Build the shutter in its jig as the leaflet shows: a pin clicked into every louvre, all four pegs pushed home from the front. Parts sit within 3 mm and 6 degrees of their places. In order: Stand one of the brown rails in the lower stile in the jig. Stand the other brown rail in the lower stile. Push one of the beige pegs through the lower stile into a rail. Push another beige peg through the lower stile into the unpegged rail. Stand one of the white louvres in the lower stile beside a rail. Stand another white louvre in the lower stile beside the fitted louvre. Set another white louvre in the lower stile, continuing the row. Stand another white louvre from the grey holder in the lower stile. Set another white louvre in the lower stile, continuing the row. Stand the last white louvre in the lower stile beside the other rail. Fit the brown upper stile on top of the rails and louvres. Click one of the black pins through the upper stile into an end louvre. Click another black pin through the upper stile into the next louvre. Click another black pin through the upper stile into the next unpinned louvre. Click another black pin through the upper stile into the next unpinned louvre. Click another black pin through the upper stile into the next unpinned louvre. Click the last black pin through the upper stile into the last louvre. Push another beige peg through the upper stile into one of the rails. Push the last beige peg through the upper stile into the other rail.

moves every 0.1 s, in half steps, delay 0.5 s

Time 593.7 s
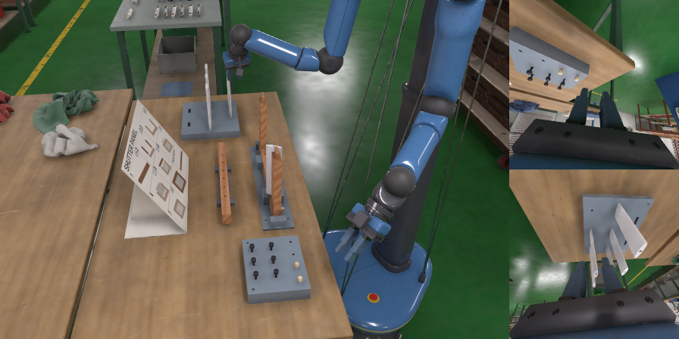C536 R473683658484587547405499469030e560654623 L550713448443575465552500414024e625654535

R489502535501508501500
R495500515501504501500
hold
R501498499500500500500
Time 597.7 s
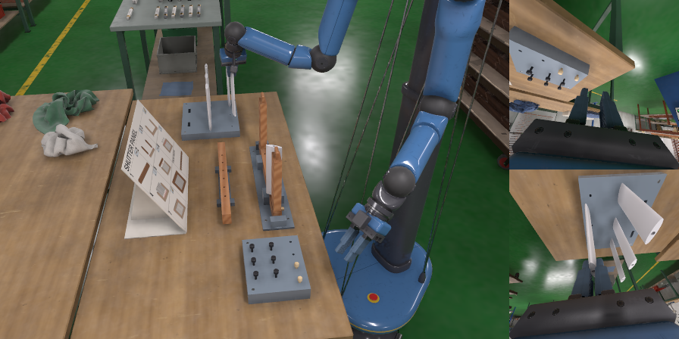C536 R472685665487587548403500474011e555653626 L550713448443575465552500415024e625654535

R518496432499484501500
R521496427499482501500
R523496420500480500500
R520496425500482500500
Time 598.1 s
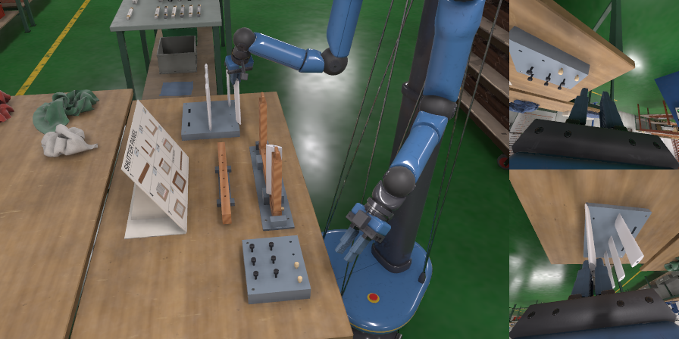C536 R476685648481587546408500460011e564654623 L550713448443575465552500415024e625654535

R518496435499484501500
R520496428499482501500
R522496418500480500500
R521496424499482499500
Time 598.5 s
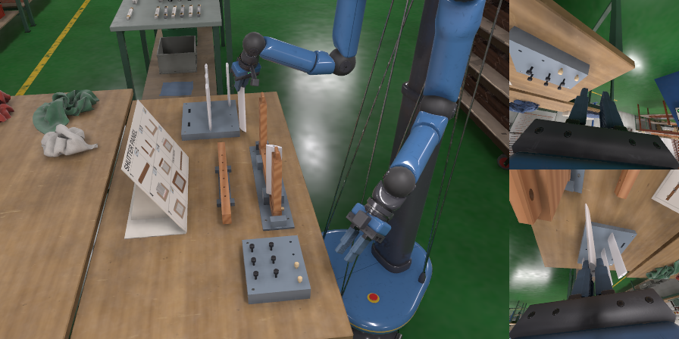C536 R481684632474587542415500448011e571655622 L550713448443575465552500415024e625654535

R521496433499484499500
R521496427500482500500
R523496420500480500500
R523496426500482500500
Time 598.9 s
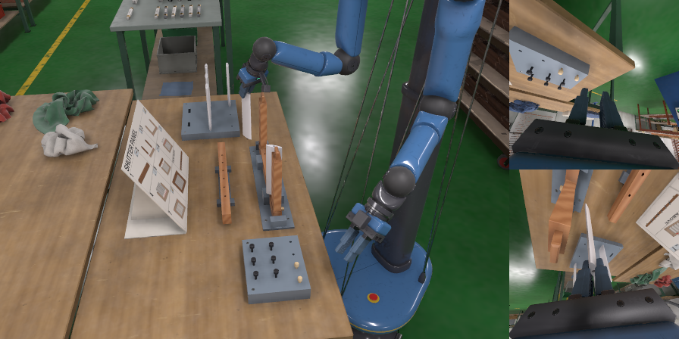C536 R485683616468587538423499436011e575655623 L550713448443575465552500415024e625654535

R521496433500484500500
R521496427499482499500
R524498418499480499500
R523500426500482500500
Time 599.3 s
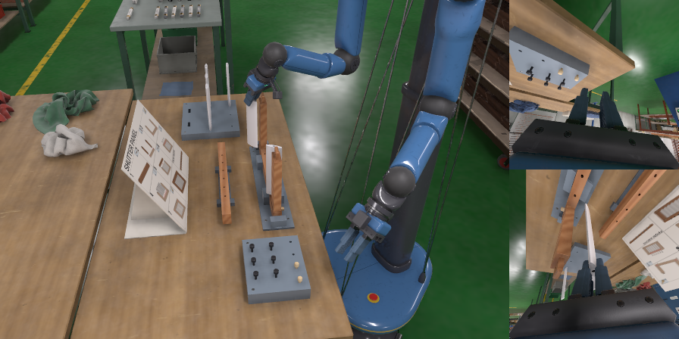C536 R490682599463587534432500426011e575655624 L550713448443575465552500415024e625654535

R521498433500484500500
R524500424499482499500
R529502411499478499500
R530504410500478500500
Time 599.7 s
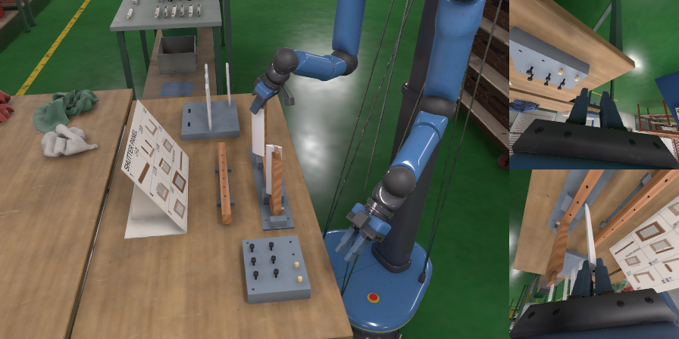C536 R495681583459587528443500418011e572655622 L550713448443575465552500415024e625654535

R529506417499480499500
R518514447499488499500
R506518477499494499500
R502514496
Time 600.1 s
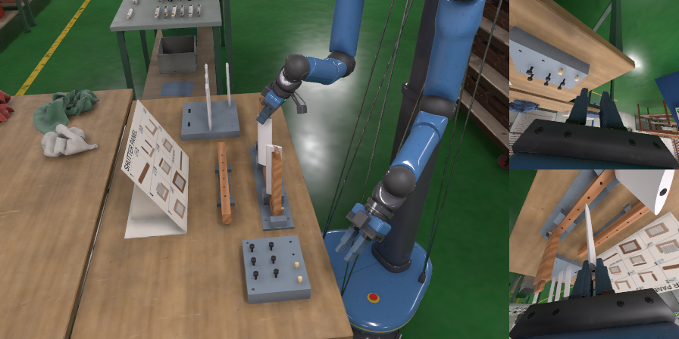C536 R501681566455587522455500411011e569654617 L550713448443575465552500415024e625654535

R501506501500500500500
hold
hold
hold
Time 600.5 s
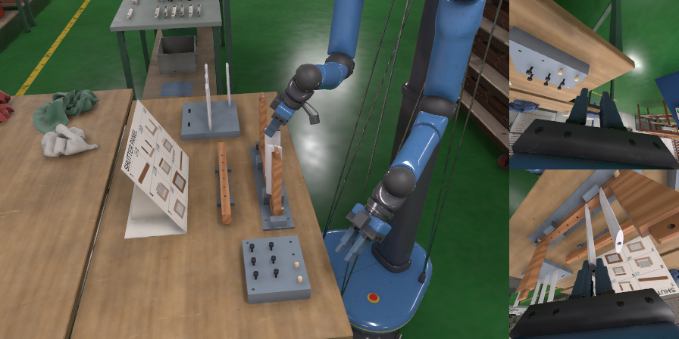C536 R506684551453587517466500406011e567654610 L550713448443575465552500415024e625654535

hold
hold
hold
hold
